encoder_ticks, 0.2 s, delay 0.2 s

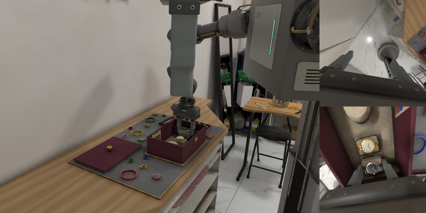R joints 77 41 -124 125 -58 -32 -74, 325 -283 60, 0 0 -100, 88 -48 0, 53. L joints -9 136 8 108 -68 41 124, 396 512 492, 0 0 -100, 0 -100 0, 110. Torso joints 876. Base. Camera 408 815 552, 3 -95 -32, -100 -4 2
2923,2519,634,3471,1387,1686,1208,53,1943,3592,2134,3280,1276,2509,3454,110,876,0,0,2048

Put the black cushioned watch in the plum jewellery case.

2899,2516,636,3444,1406,1677,1181,43,1943,3592,2134,3280,1275,2509,3453,110,876,0,0,2048
